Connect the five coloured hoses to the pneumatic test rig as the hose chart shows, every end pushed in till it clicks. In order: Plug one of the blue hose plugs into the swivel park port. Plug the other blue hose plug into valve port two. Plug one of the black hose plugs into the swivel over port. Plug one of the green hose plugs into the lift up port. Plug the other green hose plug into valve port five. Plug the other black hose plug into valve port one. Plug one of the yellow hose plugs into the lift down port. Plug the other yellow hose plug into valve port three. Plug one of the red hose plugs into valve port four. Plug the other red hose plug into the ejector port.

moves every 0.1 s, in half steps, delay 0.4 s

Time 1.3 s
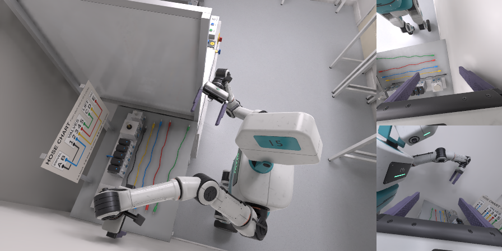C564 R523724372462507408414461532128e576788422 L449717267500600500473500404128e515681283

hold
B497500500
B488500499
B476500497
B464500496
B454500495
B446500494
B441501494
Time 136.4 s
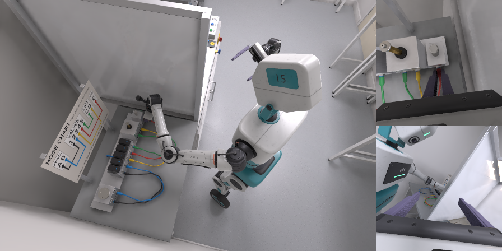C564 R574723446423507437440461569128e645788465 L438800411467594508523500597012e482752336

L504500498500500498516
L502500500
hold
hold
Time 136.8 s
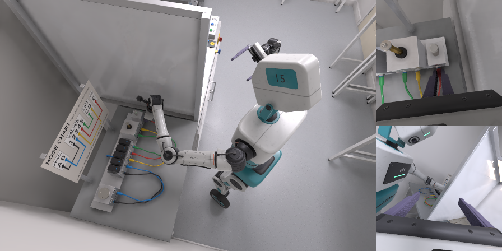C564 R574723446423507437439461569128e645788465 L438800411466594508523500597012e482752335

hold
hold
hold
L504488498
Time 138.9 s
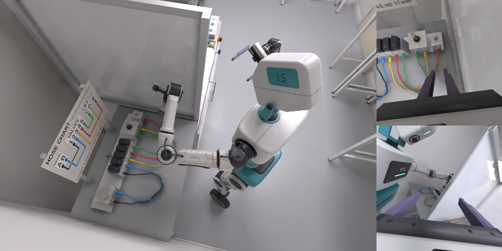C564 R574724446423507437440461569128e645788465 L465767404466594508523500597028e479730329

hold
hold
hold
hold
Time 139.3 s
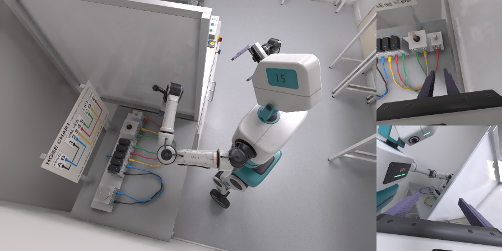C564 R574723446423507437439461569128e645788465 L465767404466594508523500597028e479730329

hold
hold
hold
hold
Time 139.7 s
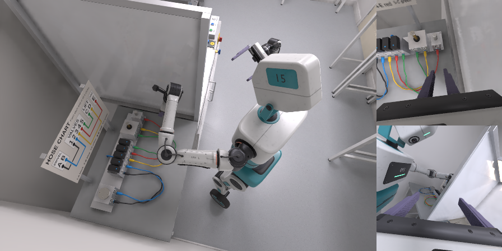C564 R574723446423507437440461569128e645788465 L465767404466594508523500597028e479730329

hold
hold
hold
hold
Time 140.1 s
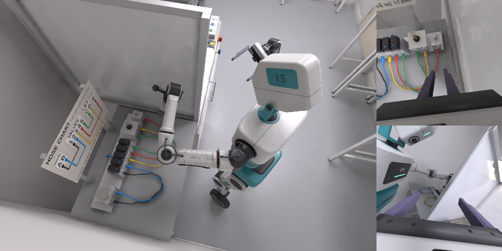C564 R574723446423507437439461569128e645788465 L465767404466594508523500597028e479730329

done
